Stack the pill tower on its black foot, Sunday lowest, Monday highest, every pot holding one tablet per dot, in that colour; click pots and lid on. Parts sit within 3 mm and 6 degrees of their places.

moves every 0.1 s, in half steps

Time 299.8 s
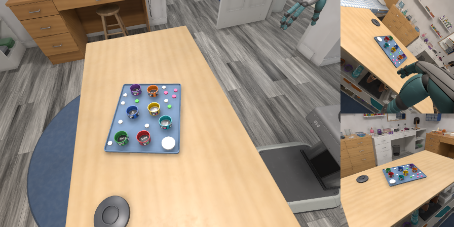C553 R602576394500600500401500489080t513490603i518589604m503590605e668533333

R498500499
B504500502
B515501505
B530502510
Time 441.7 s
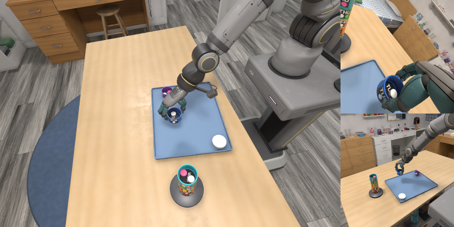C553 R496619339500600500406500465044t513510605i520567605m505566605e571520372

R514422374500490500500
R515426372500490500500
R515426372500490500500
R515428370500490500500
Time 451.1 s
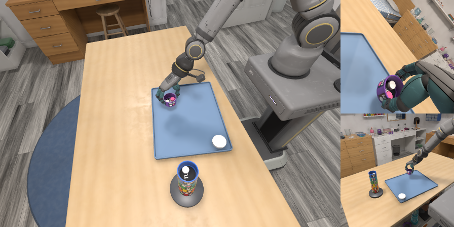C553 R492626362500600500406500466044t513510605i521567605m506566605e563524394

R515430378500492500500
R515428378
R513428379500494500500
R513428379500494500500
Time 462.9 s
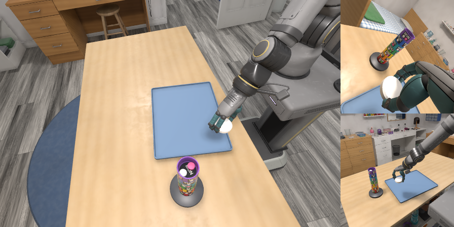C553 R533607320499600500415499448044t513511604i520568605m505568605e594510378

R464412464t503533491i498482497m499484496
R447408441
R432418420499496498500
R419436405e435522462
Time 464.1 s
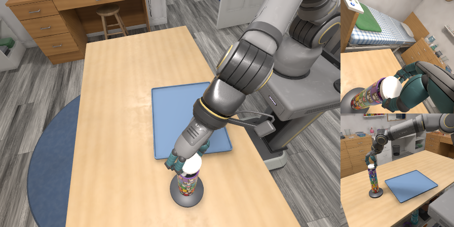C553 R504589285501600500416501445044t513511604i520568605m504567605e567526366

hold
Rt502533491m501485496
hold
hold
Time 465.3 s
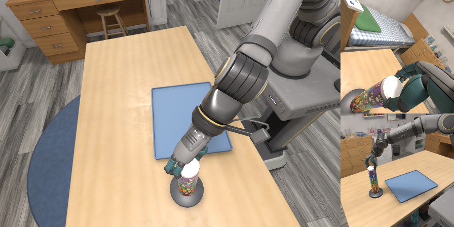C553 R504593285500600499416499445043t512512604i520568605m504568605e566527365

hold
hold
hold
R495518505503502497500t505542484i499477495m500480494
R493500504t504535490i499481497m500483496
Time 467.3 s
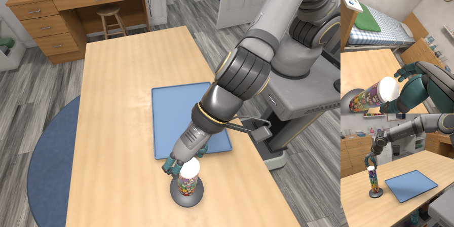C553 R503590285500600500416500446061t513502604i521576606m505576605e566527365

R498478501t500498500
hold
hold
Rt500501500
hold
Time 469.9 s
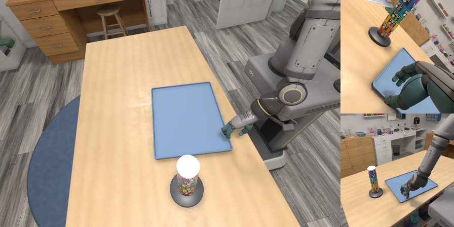C553 R548633324500600500400500491031t513517604i520561606m505561605e581517365

hold
R498508501
hold
hold
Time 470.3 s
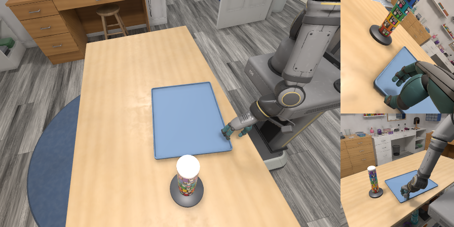C553 R548635324500600500400500491031t513517604i520561606m505561605e580518364

R496522501t500502500i500497500m500497500
R494544500t500504500i500494500m500495500
R494558500t500504500m500495500
R494560500t500504500i500494500m500495500
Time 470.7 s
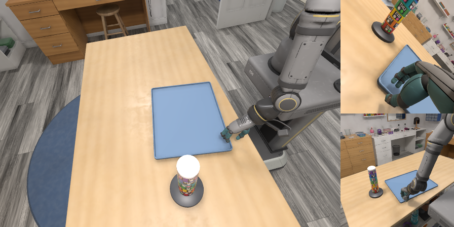C553 R548641324500600500400500491022t513521604i520556606m505556605e577521361

R497544503t500504500i500494500m500495500
Rt500504500i500494500m500495500
Rt500504500i500494500m500495500
Rt500504500i500494500m500495500
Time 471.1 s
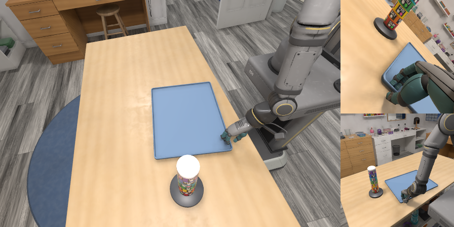C553 R548645324500600500400500491012t513525604i520550606m505550605e574525358

R498504501t500504500i500499500m500495500
R498504501501500498500t500504500i500500499m500495500
Rt500505500m500495500
R496504501t500505500m500500499
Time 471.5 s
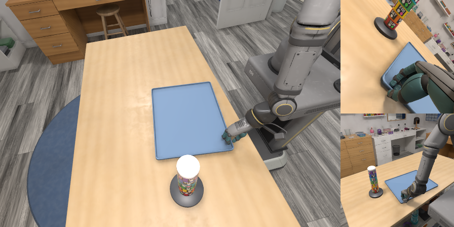C553 R548645324500600500400500491004t513530605i520548605m505545606e573525358

R482502499500502500500t500505500
R466502497t500507498i499497499m500496498
R441502495500506500500t502521490i498490496m499488494
R420504491500506500500t504533480i497483493m498481490
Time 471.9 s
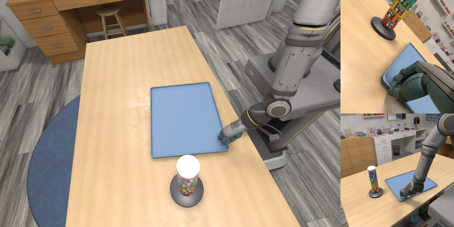C553 R544645324500600500400500492000t513533604i519546604m505545605e572525358

R404504489498508499500t505535476i497484491m498480487
R393502489498508499500i496484492
R387502489500508500500m498481488
R385502489500508500500
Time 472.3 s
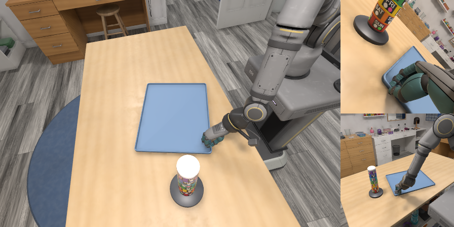C553 R526645321500600500400500497000t514534603i520545604m505543604e568529359

R385502489500508500500
R386502487500508500500
R386502487498508499500
R386502487498508501500
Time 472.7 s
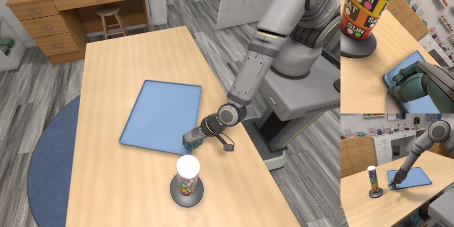C553 R509645319501600500400501502000t515534603i520546604m505542604e562534359

R391502488499506502500
R400502488500506500500
R418502491500506500500
R437502494
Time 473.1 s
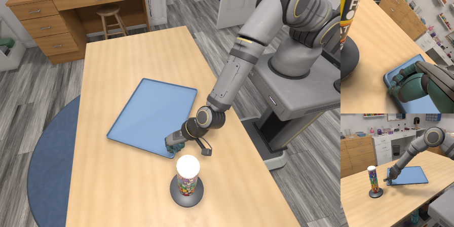C553 R494645317500600500400500505000t516534603i520546604m505542604e556542359

R459502498t501534478i496482491m498484489
hold
hold
hold
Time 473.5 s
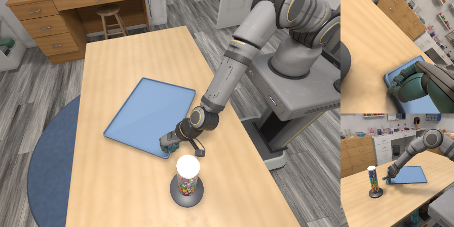C553 R491645317500600500400500506000t516534603i518546604m505542604e554544360

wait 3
R498502499
Rt500534478i498482490
R499502498
hold
hold
Rt498519491i499491496m499491495
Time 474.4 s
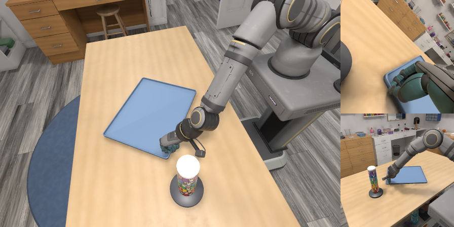C553 R491645317500600500400500506000t516534603i518546604m505542604e554544360

R498502501500502500500t500501500i499500500m500499500
Rt500499500i500501500m500501500
R499500502t500499500i500501500m500502500
R507490506t500499499i500502500m500502499
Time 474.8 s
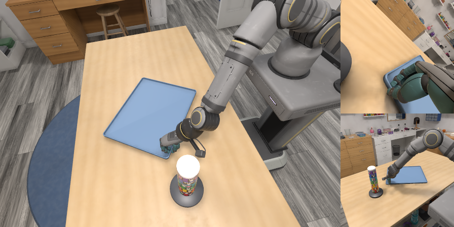C553 R491645317500600500400500507002t516531604i518548605m505544605e554544360

R519474513t500498500i500502500m500503500
R540458527501498498500t499492500i500510500m500511500
R558448538t498486501i501515501m500516501
R573442546t498483501i501519501m500520501
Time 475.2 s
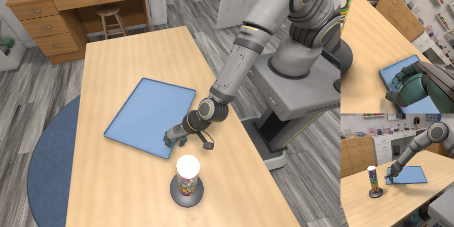C553 R498638321500600500400500506023t514522604i519560605m505556605e558537362

R581442552t498486500i501513500
R583442553i501505500
R581446552m500503500
R567456544
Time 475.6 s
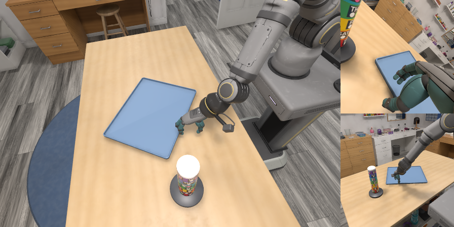C553 R511628328500600500400500506044t513511604i520568606m505567606e568524367

R553468536
R531482523
hold
hold
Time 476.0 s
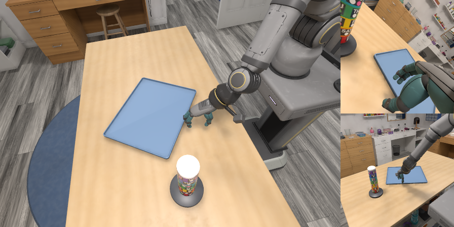C553 R516625332500600500400500506044t513511604i520568606m505568606e575519371

R499502504500500500500
hold
hold
hold
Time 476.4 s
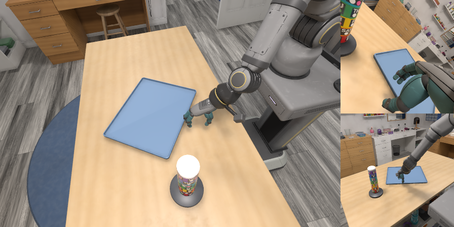C553 R517625332500600500400500506044t513511604i520568606m505568606e575518371

hold
hold
hold
hold
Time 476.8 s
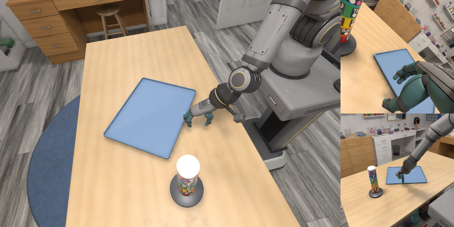C553 R517625332500600500400500506044t513511604i520568606m505568606e575518371

hold
hold
hold
hold
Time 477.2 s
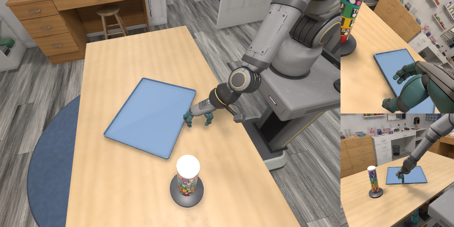C553 R517625332500600500400500506044t513511604i520568606m505568606e575518371

done
